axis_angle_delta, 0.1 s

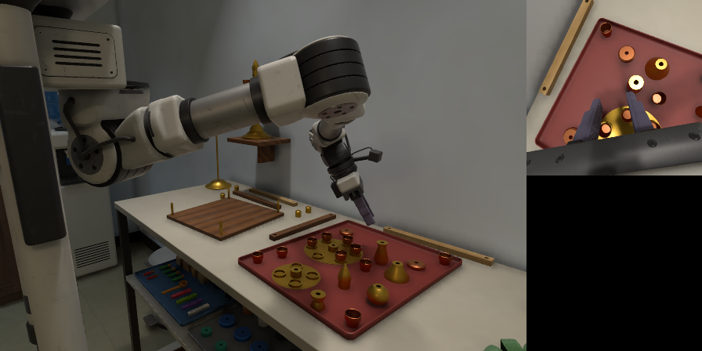R 773 -151 105, 29 -41 -87, -82 -57 0, 37. Base. Camera 81 -573 387, 63 75 -22, 77 -64 -1

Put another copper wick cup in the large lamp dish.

position: 3.7 -5.3 -0.4; rotation: -0.52 -0.83 0.19 0.3
base: 0.0 0.0 0.0
